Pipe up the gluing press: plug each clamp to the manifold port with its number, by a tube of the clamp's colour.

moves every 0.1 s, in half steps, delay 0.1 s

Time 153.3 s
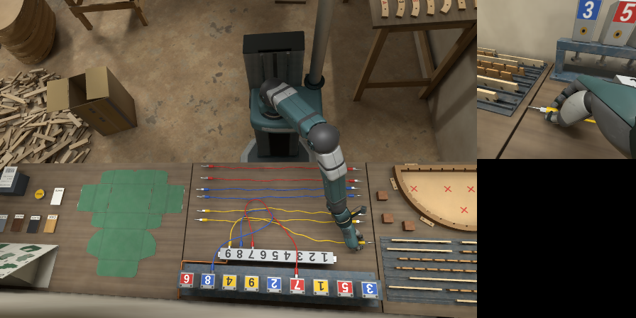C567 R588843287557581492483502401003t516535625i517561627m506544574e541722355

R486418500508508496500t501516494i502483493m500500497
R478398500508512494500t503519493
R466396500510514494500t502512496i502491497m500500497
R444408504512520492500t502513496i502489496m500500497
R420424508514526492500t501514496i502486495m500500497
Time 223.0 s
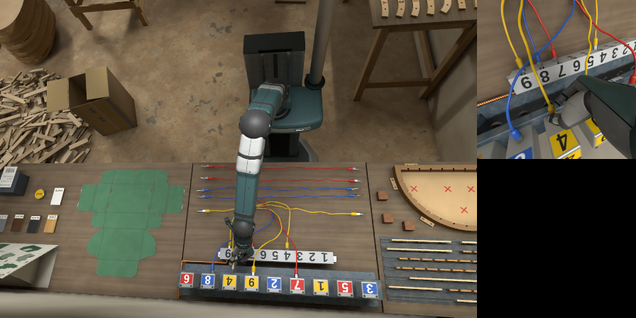C567 R456808265437551441564577498002t512533624i516557625m506545563e488702359

R498498484t503517494i503484493
R498498484t503520493i503481492
R498498482t503522491i504478490
R498498482t503525490i505476489
R498498482t502527489i505474487
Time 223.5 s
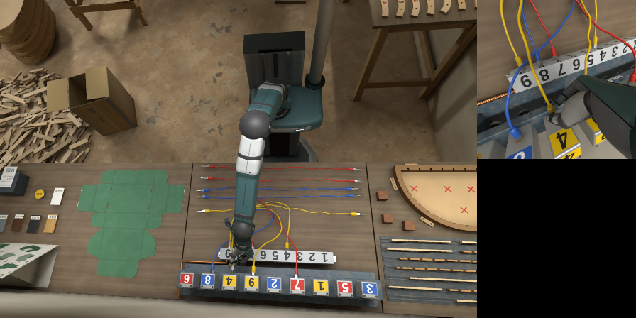C567 R456808264437552442564576498001t514534624i516556625m506545563e488703358

hold
R498498490
R498498496
R500500496
hold
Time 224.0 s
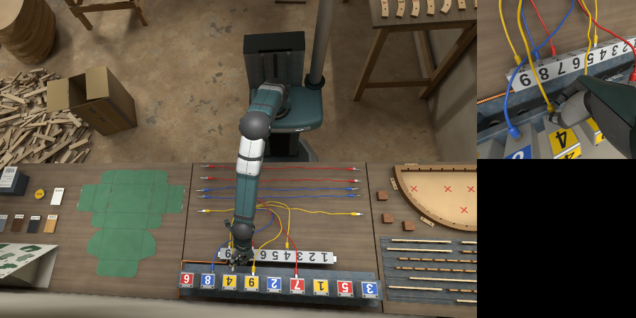C567 R456808263437551441564576498001t513535624i517557625m506545563e488703358

R500498496
hold
Rt501520493i503479491
R500500498t501507498i501493498
Rt500499500i500501500
R500500500t500497500i499503500
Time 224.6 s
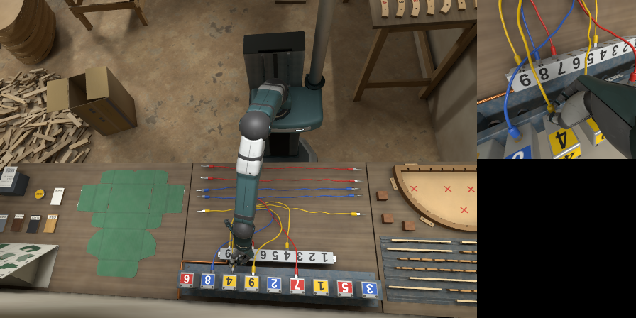C567 R456808263437551441564577497003t513534624i517558626m506545563e488703358

Rt500495500i499504500
R498500508496496504500
R498502518494490508500t500498500
R498502526492488510500
R500502526490488512500i500501500m500500502
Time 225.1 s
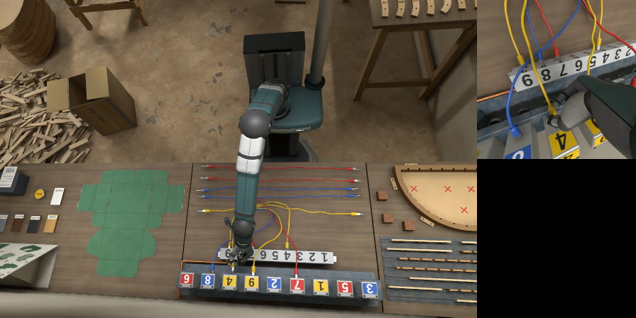C567 R456808266438546436561579498009t513529624i516562626m506545563e488701360

R498504522492490510500
R498502516494492508500t501500500
Rm500500502
Ri499501499m500497505
R500500502t501500500m500499504
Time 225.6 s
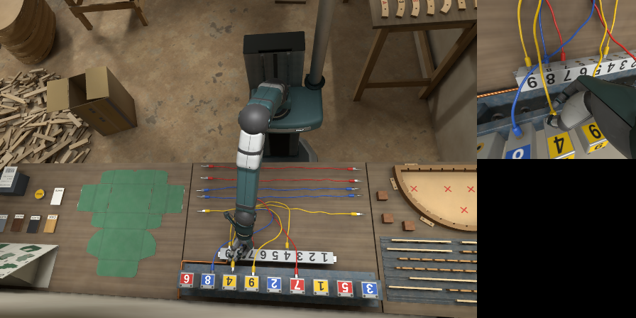C567 R456808269440539431556583497009t514529624i516563625m506544566e488699362

Ri499501500m500500503
Rm500500502
Rm500500502
Rm500500502
Rm500500502
Rt500504500i500494500m500501504
hold
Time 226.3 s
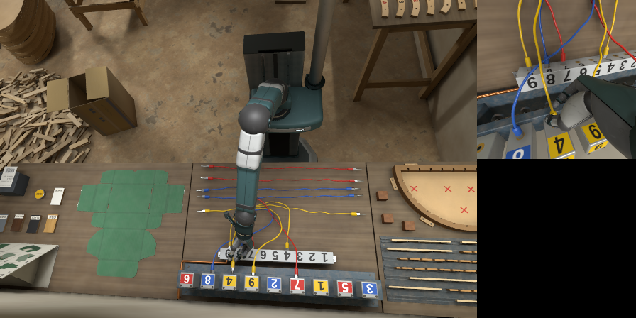C567 R456808269440539431556582497008t515530624i515564626m507543572e488699362

R500502500i501494500
Rt501504500i501494500
Ri501494500
Rt500503501i500494500
Rt500503500i501494499
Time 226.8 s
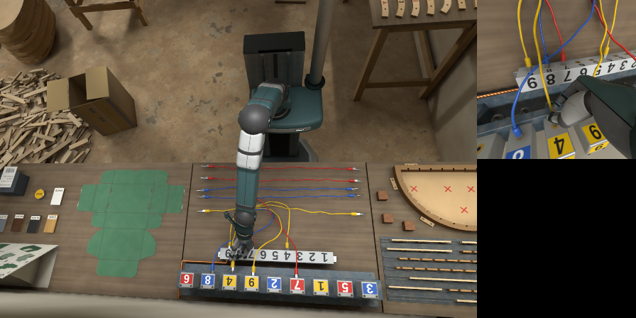C567 R456809269440539431556582498000t515536624i516555626m507544574e488699362

Rt500504500i501493498
Rt500506500i501493498
Ri500498500
Rt500503499i501496499
R498500498t501513496i503485495m500500498
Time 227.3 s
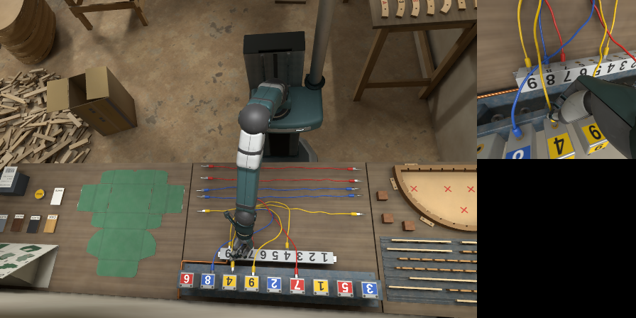C567 R456809269440539431556582497000t515538626i516554626m507544574e488699362

Rt502523491i505476490m500500497
R498500498t502530487i505470485m500500497
R498500496m500500497
R498498488t503529487m500500497
R496496478m500500497
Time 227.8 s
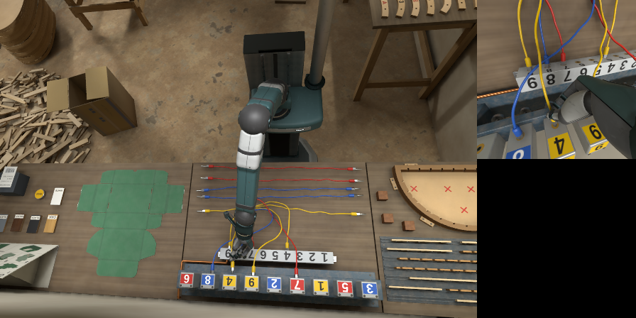C567 R456809269439539431557582497000t516538625i517553626m507544570e488699362

R496496472m500500497
R496496468m500500497
R496498464498498502500m500500497
R496498458m500500497
R494496458498498502500m500500497
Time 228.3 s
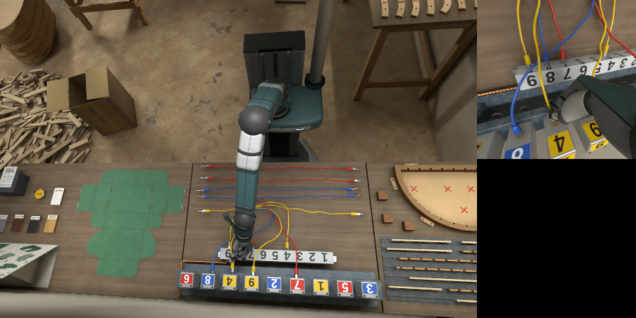C567 R456808266440540431557582498000t516538625i517552626m507544565e488701360

R492494462t502527489i505473487m500501498
R492494472t501522491i503478490
R494498472t501519493i503480492m500500501
Rt501520492i503479491
Rt500515495i502484494m500499502
R494498480t499510497i501490497m500500502
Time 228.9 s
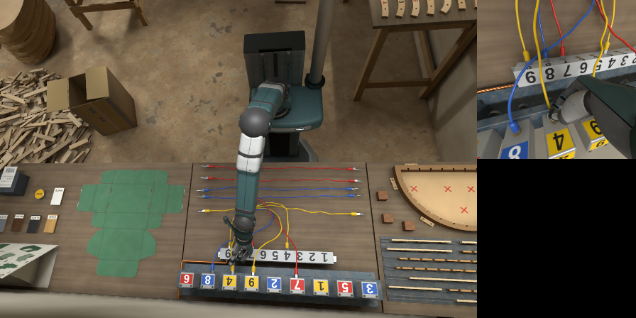C567 R456808264440540431557582499000t517537625i518552626m507544564e488702360

R496500490m500500503
R498502494m500500503
R498502498m500499503
hold
Rt499512496i501489496
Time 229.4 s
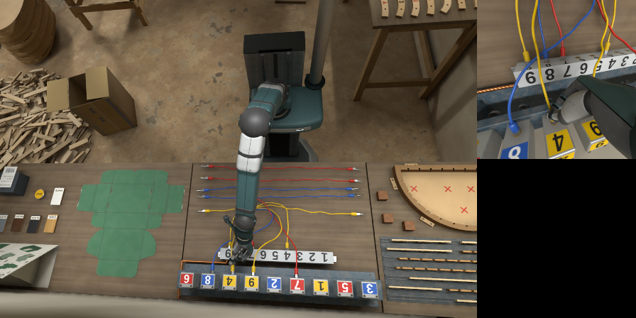C567 R456809265440539430556583498000t516537625i517553626m507544569e488701360

Rt500513496i502488496
Rt500514495i502487495
hold
R498500496t500508497i501492497m500500501
Rt499498499i500503499m500500503
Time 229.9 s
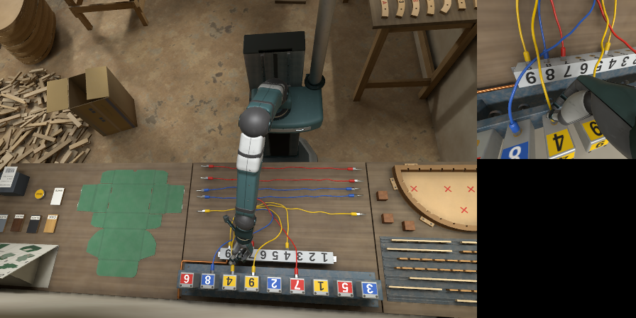C567 R456809265440539430556583498000t516538625i516553626m507543569e488701360

Rt499491500i499511500m500500505
R502498498t499490500i499513499
R518484504500498500500i498513499
R536468516500496500500i499506500
R546448538498500496500t500499500i499501501
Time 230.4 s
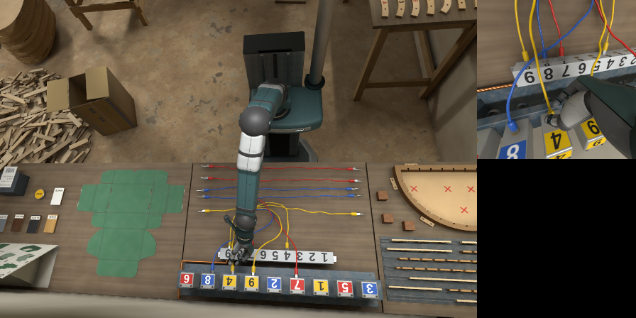C567 R459806266441539429557582499012t515528624i515567625m507543574e490698362

R548442556498506492500i500499501
R554456560496516484500i500498500
R560476554494524476500
R564492546492528472500
R564498540492528472500
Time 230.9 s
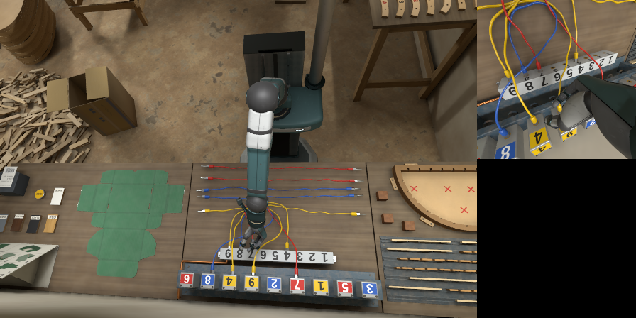C567 R473797280438545436568572486012t515528624i515566625m507543574e496686375

R562502540494528472500
R562502540494526470500
R564500540494526470500
R564500540496526470500
R564500540496526470500
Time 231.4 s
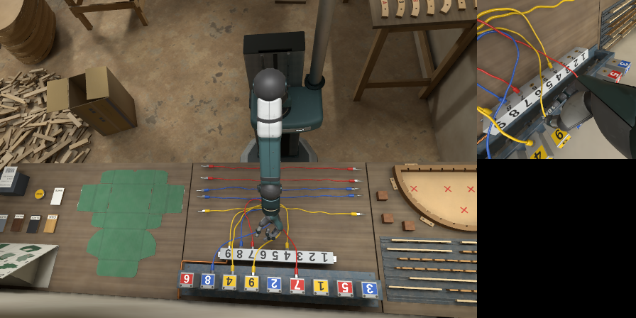C567 R489797291438559448578552465011t515528624i515566625m507543574e502682382

R562500538496526470500
R562502536498526468500
R562502532498526468500
R560504530498524468500
R558504528500524470500
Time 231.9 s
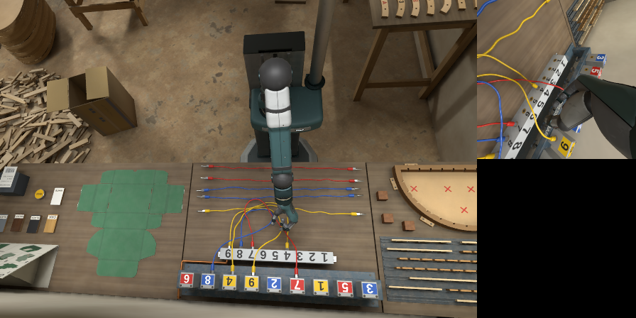C567 R504798300445574460579529445011t515528624i515566625m507543574e506679387

R558506524500524468500
R558506520500526468500
R556508518500526468500
R556510516502524468500
R554510514502524468500
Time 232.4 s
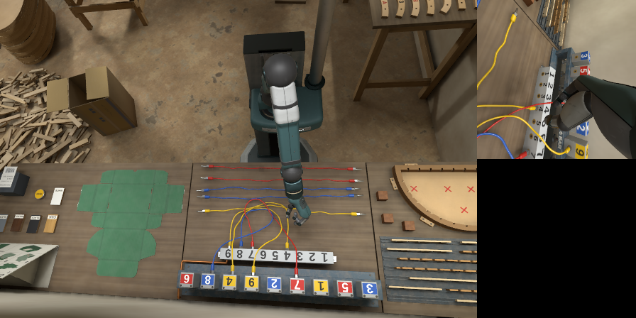C567 R518801306460587471570508429011t515528624i515566625m507543574e509678389

R552512510502524468500
R552512508504524468500
R552512508504524468500
R550512506504524468500
R548514506504524468500
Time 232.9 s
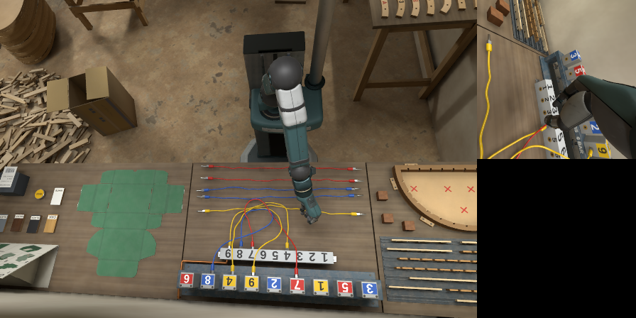C567 R532804309481596481552493415011t515528624i515566625m507543574e513679386

R550514506506524468500
R550514506506524468500
R550514506506524468500
R548514508506524468500
R548514506506524468500
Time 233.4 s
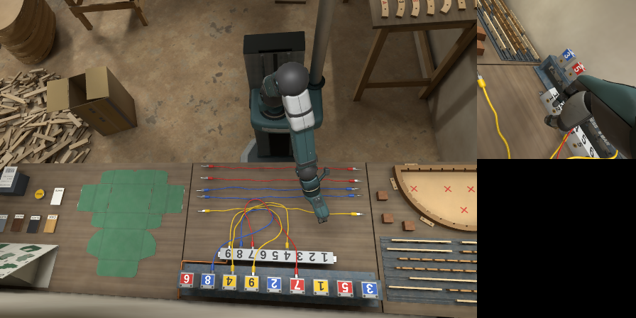C567 R545808310505599487530486406011t515528624i515566625m507543574e517682383

R548514508508524468500
R550516508508522468500
R550516506508522468500
R550522508510522468500
R552528508510522468500
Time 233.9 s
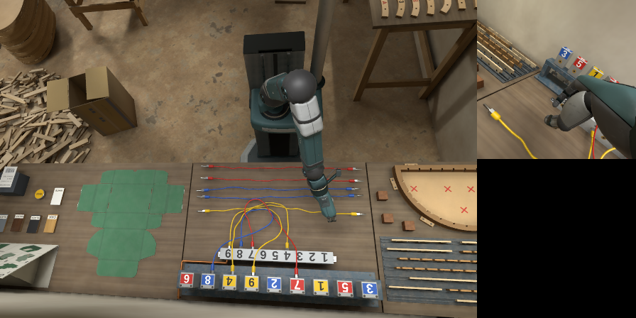C567 R558812312531595491506489401011t515528624i515566625m507543574e523686378

R558538512512520468500
R560550514512518468500
R558562516510516472500
R554568516508510476500
R544564516506506484500
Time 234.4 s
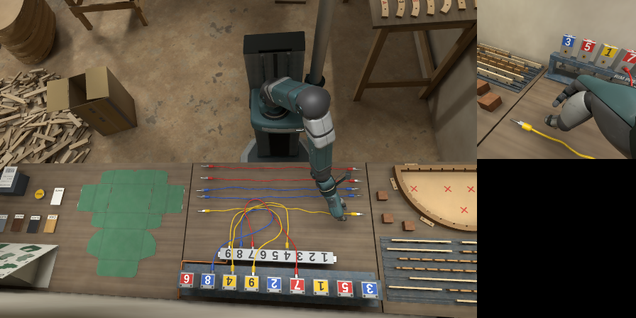C567 R574825315553585494490499401011t515528624i515566625m507543574e534698369

R534554514504504488500
R524540512504502492500
R516528506
R508516504
hold
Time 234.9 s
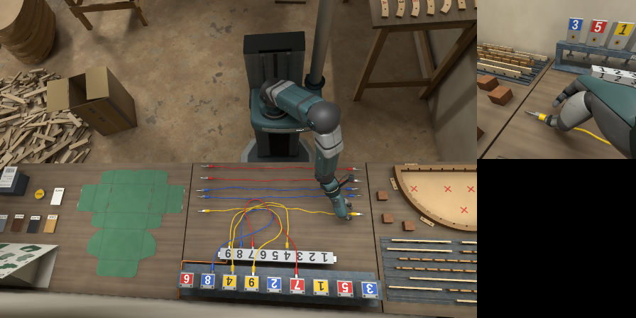C567 R580835318558582496488503401011t515528624i515566625m507543574e540707364

hold
R500498500500500500500
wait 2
R510508498500500498500
R520516498500498496500
R522526498
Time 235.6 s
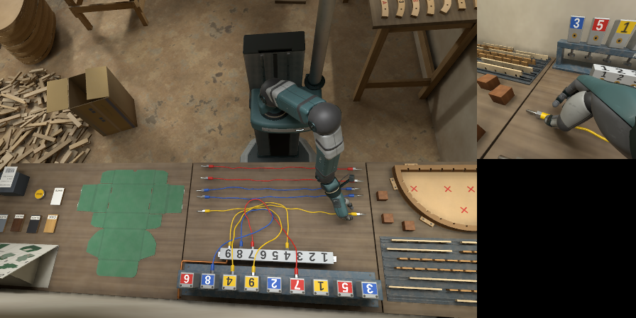C567 R582836318559581496489503401011t515528624i515566625m507543574e542709364

R518530498
R510528498498500498500
R504526500498500498500
R502522500
R500518500
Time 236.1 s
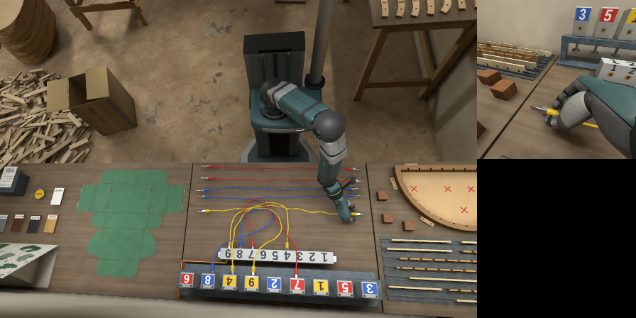C567 R584843317560580495490502401011t515528624i515565625m507543574e545715361

hold
hold
hold
R500520502t499505500i499496500
R500526502i500496500
hold
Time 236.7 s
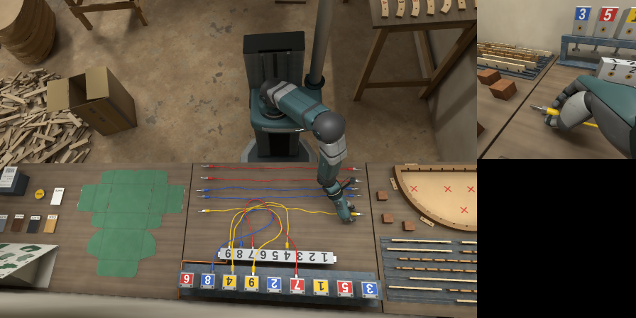C567 R584843317561579494489501401010t517528625i516564625m507543574e545716360

Rt498507499i500496500
R502526504
Rt497507499i499496500
Ri499496500
R502522508506500502500t497505500i499496500
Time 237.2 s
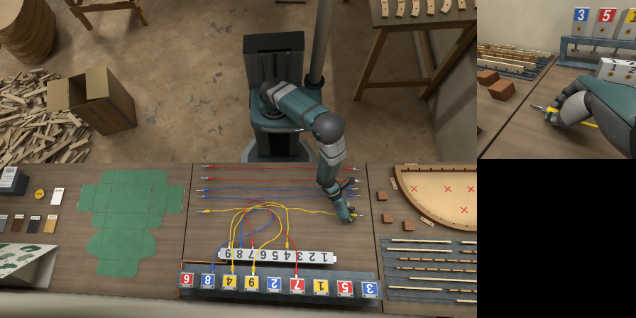C567 R584843316561579493489500401004t518533625i517561625m507543574e545717360

R500508506510504500500t498503499i500497499
R498488504512508498500t499511496i501490496m500500498
R492462502516514492500t500517493i502482493m500500497
R486438496518522486500t501517494m500500497
R480438494520526484500t501510497i501490497m500500497
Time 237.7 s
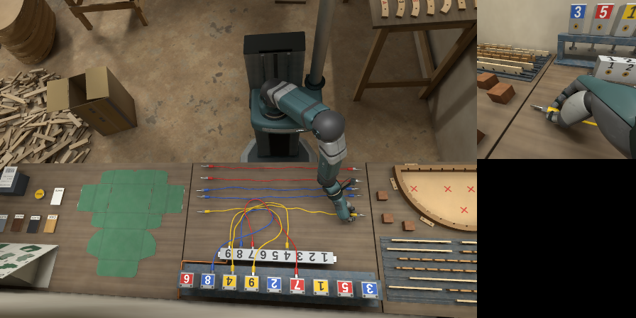C567 R583838317564577495482509402000t516536624i516559625m507543572e542709363

R478450490520528484500t501507498i501492498m500500497
R478464490520530482500m500500497
R476474490520530482500m500500497
R474482490520530484500m500500497
R474486490520530484500
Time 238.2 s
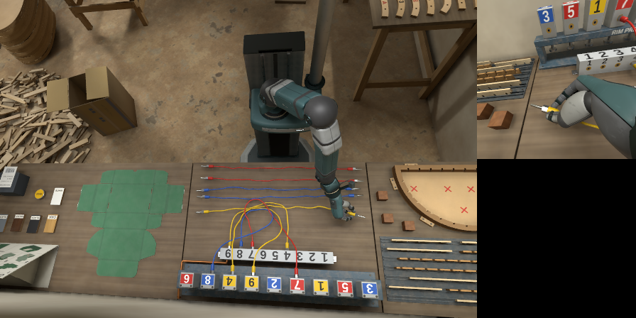C567 R578827314573567490461530413001t516535624i516560625m507544568e536700367

R474488492518530484500m500500497
R474488492518532484500
R472490490518532484500
R472490488516532484500m500501498
R472492490516532484500
